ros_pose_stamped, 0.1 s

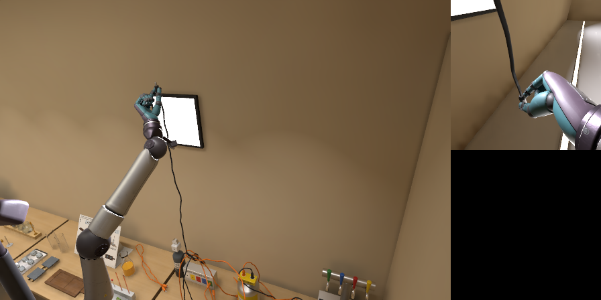R 518 -66 2113, 62 -12 77, 20 98 -1, 2, tips 14 35 125, 16 59 126, 7 45 63, -10 44 55, -22 42 50. Base. Camera -303 -746 2353, 80 41 -44, 42 -91 -8
pose: {position: {x: 0.5179, y: -0.0663, z: 2.1130}, orientation: {x: 0.028, y: 0.335, z: -0.098, w: 0.937}}
gripper: {position: 0.0023}
thumb: {thumb_x: 0.0141, thumb_y: 0.0345, thumb_z: 0.1249}
index: {index_x: 0.0156, index_y: 0.0586, index_z: 0.1262}
middle: {middle_x: 0.0066, middle_y: 0.0451, middle_z: 0.0630}
ring: {ring_x: -0.0101, ring_y: 0.0436, ring_z: 0.0554}
little: {little_x: -0.0219, little_y: 0.0418, little_z: 0.0505}
base: {forward: 0.0000, left: 0.0000, turn_left: 0.000}

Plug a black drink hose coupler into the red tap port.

pose: {position: {x: 0.5173, y: -0.0678, z: 2.1189}, orientation: {x: 0.029, y: 0.333, z: -0.098, w: 0.937}}
gripper: {position: 0.0000}
thumb: {thumb_x: 0.0181, thumb_y: 0.0659, thumb_z: 0.1117}
index: {index_x: 0.0226, index_y: 0.0265, index_z: 0.1103}
middle: {middle_x: 0.0066, middle_y: 0.0451, middle_z: 0.0629}
